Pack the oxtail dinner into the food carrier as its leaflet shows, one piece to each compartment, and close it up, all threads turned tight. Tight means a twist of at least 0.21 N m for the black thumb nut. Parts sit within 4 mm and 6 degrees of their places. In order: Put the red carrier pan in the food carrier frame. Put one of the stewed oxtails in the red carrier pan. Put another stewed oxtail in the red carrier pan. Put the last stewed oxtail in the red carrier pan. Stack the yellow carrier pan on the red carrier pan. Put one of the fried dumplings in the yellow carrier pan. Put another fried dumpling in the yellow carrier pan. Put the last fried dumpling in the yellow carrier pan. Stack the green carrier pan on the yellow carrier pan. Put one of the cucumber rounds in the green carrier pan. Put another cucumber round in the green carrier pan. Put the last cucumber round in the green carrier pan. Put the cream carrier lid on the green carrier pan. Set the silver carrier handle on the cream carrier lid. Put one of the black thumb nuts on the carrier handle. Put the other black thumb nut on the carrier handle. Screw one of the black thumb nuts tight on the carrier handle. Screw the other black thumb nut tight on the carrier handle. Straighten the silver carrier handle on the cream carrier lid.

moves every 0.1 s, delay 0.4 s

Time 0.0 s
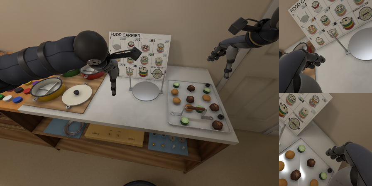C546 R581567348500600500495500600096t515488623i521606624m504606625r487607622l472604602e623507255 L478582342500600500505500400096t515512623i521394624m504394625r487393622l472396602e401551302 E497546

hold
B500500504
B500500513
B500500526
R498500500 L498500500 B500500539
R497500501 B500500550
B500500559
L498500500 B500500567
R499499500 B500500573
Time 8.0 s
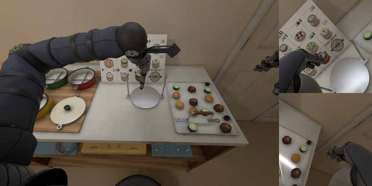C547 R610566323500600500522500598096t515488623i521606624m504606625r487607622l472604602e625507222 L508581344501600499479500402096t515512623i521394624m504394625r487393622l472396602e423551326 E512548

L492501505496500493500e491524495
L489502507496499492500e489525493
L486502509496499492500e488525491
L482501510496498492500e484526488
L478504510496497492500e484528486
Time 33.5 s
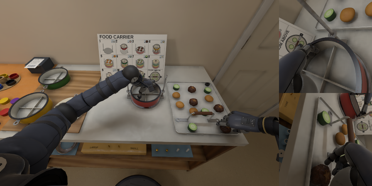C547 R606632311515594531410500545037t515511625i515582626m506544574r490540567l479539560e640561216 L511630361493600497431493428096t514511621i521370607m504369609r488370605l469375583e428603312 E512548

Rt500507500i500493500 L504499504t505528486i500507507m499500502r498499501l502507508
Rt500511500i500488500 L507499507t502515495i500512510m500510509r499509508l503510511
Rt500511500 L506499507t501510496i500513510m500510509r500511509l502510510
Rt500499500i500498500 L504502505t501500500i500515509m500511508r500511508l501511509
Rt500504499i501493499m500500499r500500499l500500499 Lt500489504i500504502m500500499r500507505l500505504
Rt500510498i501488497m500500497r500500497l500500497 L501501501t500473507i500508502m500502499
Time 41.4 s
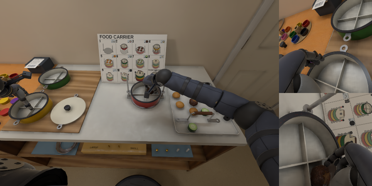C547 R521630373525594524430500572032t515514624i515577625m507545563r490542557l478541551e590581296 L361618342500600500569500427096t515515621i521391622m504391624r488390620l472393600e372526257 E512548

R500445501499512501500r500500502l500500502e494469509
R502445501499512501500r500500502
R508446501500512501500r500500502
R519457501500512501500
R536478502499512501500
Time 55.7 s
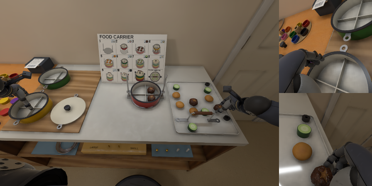C547 R612632340481597518566499575028t515517625i515575626m506544573r490540565l479539559e639563242 L361618342500600500569500427096t515515621i521391622m504391624r488390620l472393600e372525257 E512548

R493447502m500500497r500500497l500500498
R485448504500501500500
R473456508m500500497r500501498l500500498
R460467512
R453477515499501500500e487489539
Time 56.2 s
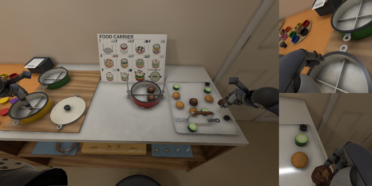C547 R612618340481597518567499574025t515519624i515575625m506544568r490540560l479539555e639558241 L361618342500600500569500427096t515515621i521391622m504391624r488390620l472393600e372525257 E512548

R449485516m500501498r499501499l500501499e482488544
R447489516e479490544
R447490515500501500500e475491544
R448489515t502514497r500501499l500501499
R448489515
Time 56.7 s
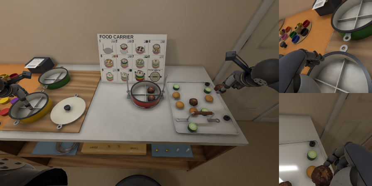C547 R596597345481597518568500573025t515519624i515575625m506544564r491540558l479540552e636552252 L361618342500600500569500427096t515515621i521391622m504391624r488390620l472393600e372525257 E512548

R448489516500501500500
R447489516e461490538
R447490515e460491534
R448490515500501500500e456492532
R448489515e455492528
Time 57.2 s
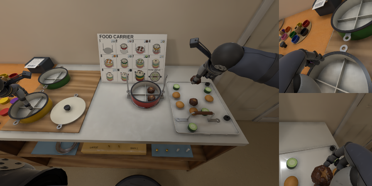C547 R567591354482597518569500572025t515519624i515575625m506545563r490542556l478541551e622547276 L361618342500600500569500427096t515515621i521391622m504391624r488390620l472393600e372525257 E512548

R448489516501501501500e452492525
R448490515e450493522
R448490515500501500500e449494518
R449493515e447496515
R450500515e449502511
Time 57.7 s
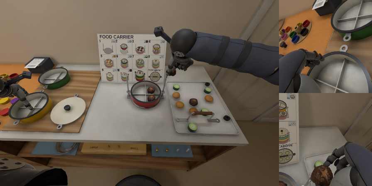C547 R539585362482597518571500571025t515519624i515575625m506545563r490542556l478541551e599543295 L361618342500600500569500427096t515515621i521391622m504391624r488390620l472393600e372525257 E512548

R460507511e459505507
R478514506e477507504
R493513503
hold
hold
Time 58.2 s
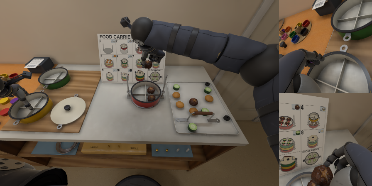C547 R511582371482597518572500570025t515519624i515575625m506545563r490542556l478541551e571541304 L362618342500600500569500427096t515515621i521391622m504391624r488390620l472393600e372525257 E512548

hold
hold
R500514499
R501529499
R501543500
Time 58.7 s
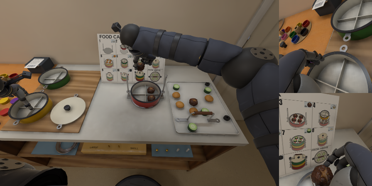C547 R504587373482597518572500570025t515519624i515575625m506545563r490542556l478541551e565543305 L361618342500600500569500427096t515515621i521391622m504391624r488390620l472393600e372525257 E512548

R501552500e501535502
R500557499e501541500
R500555499e498546498
R500547500t503514498r500501499
R500539499e498531495
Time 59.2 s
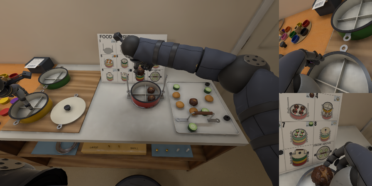C547 R505598373482597518572500570025t515519624i515575625m506545563r490542556l478541551e565549306 L361618342500600500569500427096t515515621i521391622m504391624r488390620l472393600e372525257 E512548

R500527500e497525496
R500518500e497517497
R500509500
hold
Rt500514497
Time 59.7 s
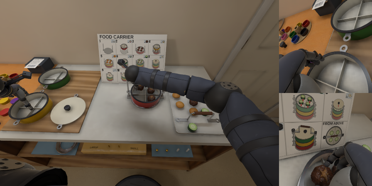C547 R505625373482597518571500570025t517519624i515575625m506545563r490543556l478541551e564570305 L362618342500600500569500427096t515515621i521391622m504391624r488390620l472393600e372525257 E512548

hold
Rt500511498i501489498
Rt500504500i500496500
Rt501499500i500501500
Rt501498500i500502500
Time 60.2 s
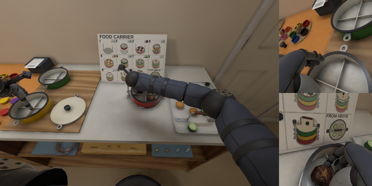C547 R504630373482597518572500570025t517519624i515575625m506545563r490543556l478541551e564575304 L361618342500600500569500427096t515515621i521391622m504391624r488390620l472393600e372525257 E512548

Rt501498500i500502500
hold
R501498500t500499500
R501487500500497500500
R501473500500493500500
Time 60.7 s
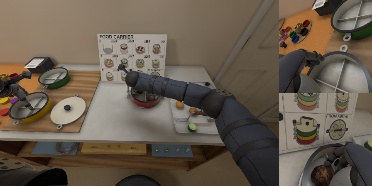C547 R505630373482597518572500570029t517517624i515577625m506545563r490543556l478541551e564575304 L362618342500600500569500427096t515515621i521391622m504391624r488390620l472393600e372525257 E512548

R501459500500490500500m500499502r500499502l500499501
R500450500500488499500t499499500m500499506r500499504l500499503e516473502
R501445500500486499500m500498507r500498507l501498507e516469502
R503446499500486500500m500499507e518471500
R515451496499486500500t499500500m500500505l500500503e528475496
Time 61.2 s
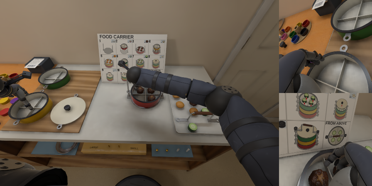C547 R505622373481597517567500575031t517516624i515578625m506545563r490543556l478541551e566572304 L362618342500600500569500427096t515515621i521391622m504391624r488390620l472393600e372525257 E512548

R528459493499486500500m500501504r500500502l500500502
R541477490500486500500r500500502
R549494487500486500500i500501500r500500502
R553505486499486499500r500500502l500500501e556505474
R553509486499486499500
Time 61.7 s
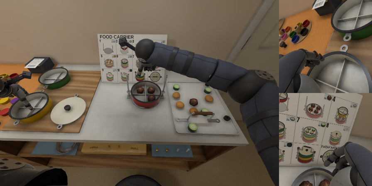C547 R509594371478597512546499589030t516515624i515578625m506543572r490540563l478539557e577558304 L362618342500600500569500427096t515515621i521391622m504391624r488390620l472393600e373525257 E512548

R551511486500487500500
R551511486500487500500
R552510486499486500500
R553510486499486500500e536505461
R552511487500486500500e532502461
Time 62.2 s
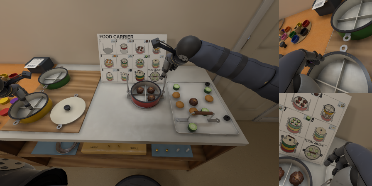C547 R535593364477597506521499598031t515515624i515579625m506544574r490540566l478539559e604557292 L361618342500600500569500427096t515515621i521391622m504391624r488390620l472393600e372525257 E512548

R551513487500487499500
R547520487499489499500
R542527489500492500500
R532538492500495500500
R521543494
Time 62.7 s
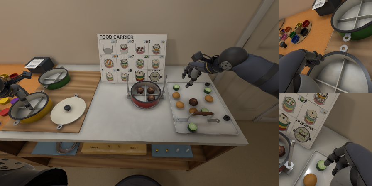C547 R563599356477597500495499600031t515515624i515579625m506544574r490540566l478539559e625562272 L361618342500600500569500427096t515515621i521391622m504391624r488390620l472393600e372525258 E512548

R509536497
R503523499
R500511500
hold
hold
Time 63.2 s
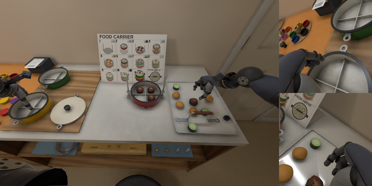C547 R581617351478597497485500599031t515515624i515579625m506544574r490540566l478539559e632568258 L361618342500600500569500427096t515515621i521391622m504391624r488390620l472393600e372525257 E512548

hold
R500506500t500496500i500504500
R500513500e499502501
R500519500e499503501
R500520500
R500517499
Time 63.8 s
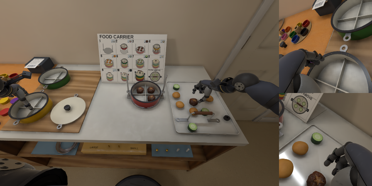C547 R581621351478597497485500599031t515515624i515579625m506544574r490540566l478539559e632570257 L361618342500600500569500427096t515515621i521391622m504391624r488390620l472393600e372525257 E512548

R500512499
R500506500
R500502500
hold
hold
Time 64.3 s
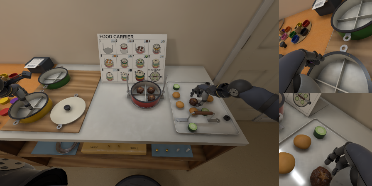C547 R581630351478597497485500599037t515511624i515582625m506544574r490540566l478539559e632573257 L361618342500600500569500427096t515515621i521391622m504391624r488390620l472393600e372525257 E512548

Rt500505500i500496500 L500507500
Rt500512500i500488500 L500515500
Rt500504500i500495500 L499521500
Rt500505499i500496499m500500499r500500499 L499522500
Rt500509498i501492498m500500497r500500497l501500498 L500519499
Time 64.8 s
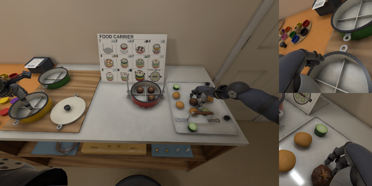C547 R581632351478597497485500599037t515511624i515582625m506544574r490540566l478539559e632573258 L361618342500600500569500427096t515515621i521391622m504391624r488390620l472393600e372525257 E512548

Rt501514498i502487498 L500513500
Rm500500497r500500497l501501497 L500507500
Rt501515498i501486498m500500497r500500497
Ri501486498m500500497r500500497l501500498
R500498500m500500497r500500497l500500498
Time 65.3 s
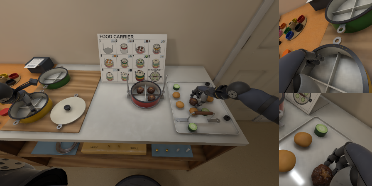C547 R581632351478597497485500599027t515518624i515576625m506544572r490540564l479539558e632573257 L361628342500600500569500427096t515515621i521391622m504391624r488390620l472393600e371531260 E512548

R500488500500498500500m500500497r500500497l500500498
R500475500500496500500
R500461500500494500500m500500497r500501498l500501498
R500452500500492500500
R499447501500492500500
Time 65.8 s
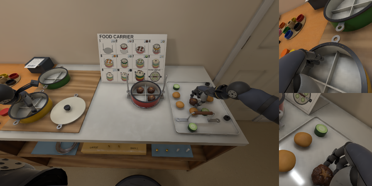C547 R581631351478597497485500599025t515519624i515575625m506544567r490540560l479540555e632573258 L361630342500600500569500427096t515515621i521391622m504391624r488390620l472393600e370533260 E512548

R496448501500492500500m500501498r499501499l500501498e499480508
R487451501500491500500
R476457502500491500500
R464469503499492500500r500501499
R455480504499492500500
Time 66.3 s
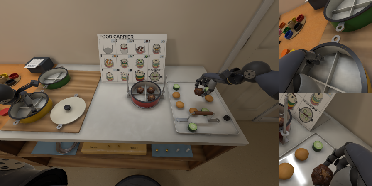C547 R581608351478597494473499596025t515519624i515575625m506544564r491541557l479541552e633567258 L361629343500600500569500427096t515515621i521391622m504391624r488390620l472393600e370533261 E512548

R450489504500492500500
R448494504500491500500e479495529
R448497503500491501500e477495529
R448497503500492501500e475498528
R448497503500492500500e472499528
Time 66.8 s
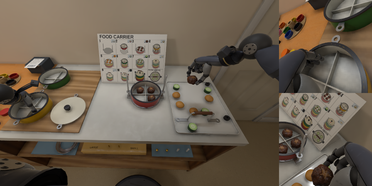C547 R563590353480597491457500591026t515519624i515575625m506545563r490542556l478542551e628560268 L361630342500600500569500427096t515515621i521391622m504391624r488390620l472393600e370533260 E512548

R448496504500492500500e470497527
R448497504501492500500e467496527
R448497503501492500500e466496525
R450497503500492501500e465496523
R454496503500493501500
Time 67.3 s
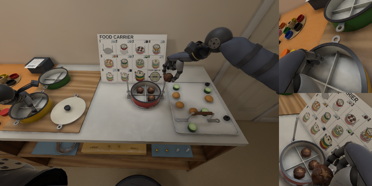C547 R535589355481597487443500582026t515519624i515575625m506545563r490543556l478542551e615559284 L361630343500600500569500427096t515515621i521391622m504391624r488390620l472393600e370533261 E512548

R465497502501494500500
R478498501501496500500
R490499500
hold
Rt502514497r500501500
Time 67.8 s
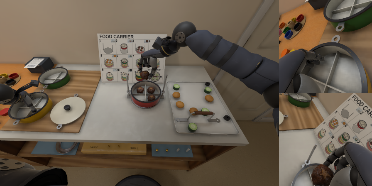C547 R508587356483597484432500573026t515519624i515575625m506545563r490543556l478542551e596556297 L361629342500600500569500427096t515515621i521391622m504391624r488390620l472393600e370532260 E512548

hold
R500502500 Lt500505497i500496497m500495497r500496498l500496497
R500513500 Lt500511494i500487491m500487491r500491494l500491493
R501528500 Lt502518489i500480485m500482486r500482487l498484485
R502543500 Lt499515489m500486489
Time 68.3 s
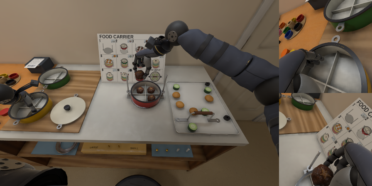C547 R504586357484597485430500572025t515520624i515575625m506545563r490543556l478542551e591556299 L361629343500600500569500427096t515515621i521391622m504391624r488390620l472393600e370532260 E512548

R502552500 L501499499t498516488m500486490r500489491l497491490
R501556500e501526496 L502498498t501520484i500493495m499485491r500493495l499497496
R501555500 L502498497t503524480i500492495m499484490r500491493
R501547499 L503498497t505527477i500492494m498483489r500490493
R500539499 L503499497t504531474i500491493m498482488r499489492
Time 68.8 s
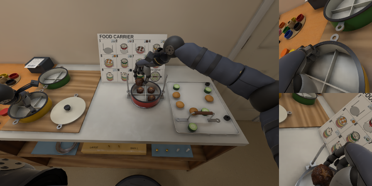C547 R505601357484597484430500572025t516520624i515575625m506545563r490543556l478542551e592562299 L361630342500600500569500427096t513518619i521376611m505380614r488376610l470377586e370533260 E512548

R500527500 L503499497t504534471i500491493m498482488r499489492
R500518500 L503499497t506537468m498481487r499488491
R500509499 Lt507540464i500490492m498480486r499487491
L501498498t508540463i501489492m498479486r499487490
L501498499t509541462m497478485r499486489
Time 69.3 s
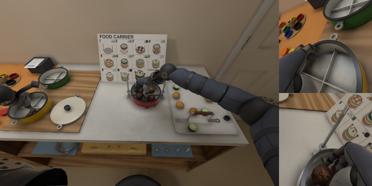C547 R505626357484597484430500572025t516520624i515575625m506545563r490543556l478542551e592576297 L363630341500600500569500427096t512516618i521374609m505377611r488374607l470377586e370532260 E512548

Lt510541461i501488491m497477484r499485489
Lt511541461m497477483r499485488
Lt512541461i501487490m497476482r499484488
Rt501510498i501489498 L501497499t513542461m497476482r499483487
Rt500503500i500496500 L502487500500503500500t514542460i501487490m496475481r498483486
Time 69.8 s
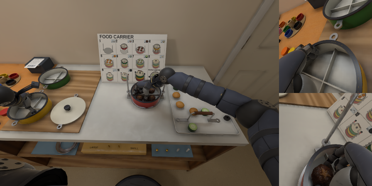C547 R505630357484597485430500572025t516520624i515575625m506545563r490543556l478542551e591579296 L363630340500600500569500427096t512515618i521373609m505375611r488374607l470377585e370531259 E512548

Rt500499500i500501500 L505474501500507500500t514543460m496475481r498483486
Rt500498500i500502500 L515463502500512501500i501488490m496475480r498482485
Rt500498500i500502500 L528459503499515501500i501488490m496476479
L539465505499515501500m496476479r498482485
Ri500501500 L546474506499515500500m495476479r497482484
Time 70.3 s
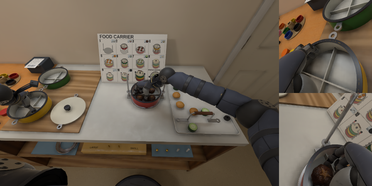C547 R505630357484597485430500572027t516518624i515576626m506545563r490543556l478542551e591579296 L364626340500600500566500425096t515513620i521371608m505373611r488372606l470376585e371530259 E512548

L550480507499515500500m495476479r497482484
L551483508499515500500r497482484e503494506
Ri500499500 L552484508500515500500m495476479r497481483
R501498500 L551484507500515500500
R501488500501500499500 L551484507500516500500
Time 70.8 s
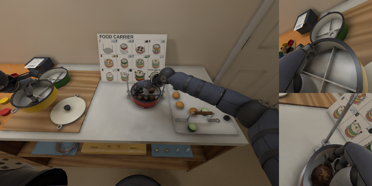C547 R505630357484597485430500572031t516516624i515579626m506545563r490543556l478542551e591579296 L382609343499600499544499410096t517512621i521370607m505371610r488371606l470376585e375518255 E512548

R500475499503500497500 L551484507499516500500r496481482e500505516
R501462498505500495500m500500502r500499501l500499501e505473505 L552484507499515500500t510546458i501491492e502504521
R506454498506500494500t500499500m500499506r500500503e507467504 L552484507499515499500m494477479e504503523
R516454496506500493500m500498507r500498506l500499504e514468499 L552483508500515499500t510546458r496481482e508498525
R526459493506500493500m500499507r500499503l500499504e520473493 L551482508500515500500e515488527
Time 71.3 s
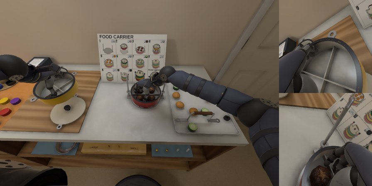C547 R505626357485598486430500572030t516516624i515578626m506545563r490543556l478542551e591578296 L410601347497600498516499401096t517511621i521369606m505371609r488371606l470376585e376518260 E512548

R537469491506500494500m500500505r500497504l501499506e528479487 L552482508500515500500i501492493r496481481e522479528
R544478490506500494500m500501504r500499505e532483482 L553483508500516500500r496480481
R548485490506500494500t499500500l501499504 L553483508500516499500i501493494
R549489490505500493500r500500502l500500502 L552483508500515499500
R548491490505500493500r500500501l500500501 L552482508500515499500i501493495
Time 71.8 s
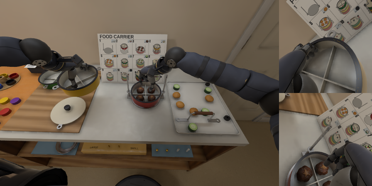C547 R513604355497600497431500572030t516515624i515578626m506543571r490541561l478540555e598562296 L438593351496600497488496401096t517511621i521369606m504370609r488370605l470376585e380517274 E512548

R548492489506500494500 L552483508500515500500i502494495e527489526
R549498489506501494500 L552483508501515500500i502494496r496480481e523499527
R547507490505501494500 L551483508500515499500e519508529
R536524493 L551483508500515499500i502495496e519513530
R524537496 L550483509500515499500i502495496e525508528
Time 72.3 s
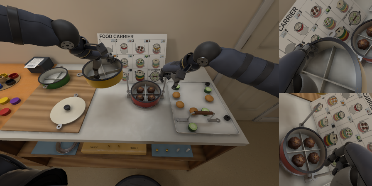C547 R539597350508599508431500572031t515515624i515578626m506544574r490540566l479539559e615556284 L466584354495600497460495409096t516510621i521368605m504370609r488370605l470376585e396506288 E512548

R513545497 L548487509500514499500r496480480e531503524
R505544499 L546491508500513500500m495478480e533502521
R501535499 L539501505500508500500t511546458i502496497e526510521
R499522499 L530511504e515525524
R499510500 L519521503e507532523
